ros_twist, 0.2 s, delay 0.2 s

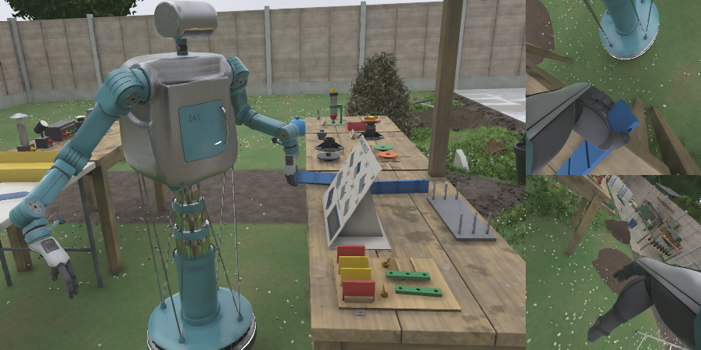R 146 -572 7, 0 0 -100, 100 0 0, 96, tips 15 -12 123, 21 106 124, 4 106 125. L 157 484 21, -15 67 -72, -29 67 68, 48, tips 17 -15 124, 22 -79 125, 5 -79 125. Base. Camera 1249 -966 655, -63 71 -32, 76 65 -4

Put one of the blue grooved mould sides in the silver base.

right_twist: {linear: {x: 0.000, y: 0.000, z: 0.000}, angular: {x: 0.00, y: 0.00, z: 0.00}}
right_gripper: {position: 0.096}
right_thumb: {thumb_x: 0.000, thumb_y: 0.000, thumb_z: 0.000}
right_index: {index_x: 0.000, index_y: 0.000, index_z: 0.000}
right_middle: {middle_x: 0.000, middle_y: 0.000, middle_z: 0.000}
left_twist: {linear: {x: 0.010, y: -0.018, z: 0.003}, angular: {x: 0.59, y: 0.24, z: 0.01}}
left_gripper: {position: 0.034}
left_thumb: {thumb_x: 0.000, thumb_y: 0.000, thumb_z: 0.000}
left_index: {index_x: 0.000, index_y: 0.000, index_z: 0.000}
left_middle: {middle_x: 0.000, middle_y: 0.000, middle_z: 0.000}
cmd_vel: {linear: {x: 0.000, y: 0.000}, angular: {z: 0.00}}
